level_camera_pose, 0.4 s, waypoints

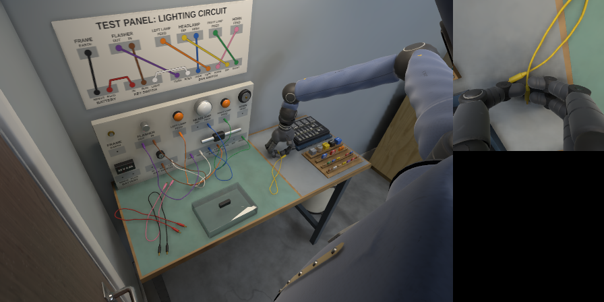R 295 910 969, 0 100 0, -99 0 -15, 4, tips 0 -16 158, 15 8 160, -15 13 159. Base. Camera 912, 2 68 74, 100 -3 0
R574728492500600500401500485004t500500500i500500500m500500500 B500500500

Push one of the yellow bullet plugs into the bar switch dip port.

R574729492500600500401500485000t500503499i500497499m500498499
